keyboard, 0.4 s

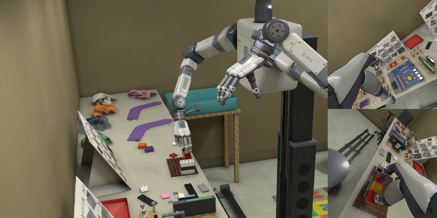R 49 867 1823, 1 100 -5, 13 -5 -99, 49, tips 15 14 124, 23 79 125, 7 79 125, -10 40 66, -22 39 60. L 203 411 1206, 0 100 0, 99 0 17, 96, tips 15 12 123, 21 -106 124, 4 -106 125, -13 -107 122, -28 -104 102. Base. Camera 948, -2 34 94, 100 7 0

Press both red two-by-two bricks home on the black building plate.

R> f11 s1 x1
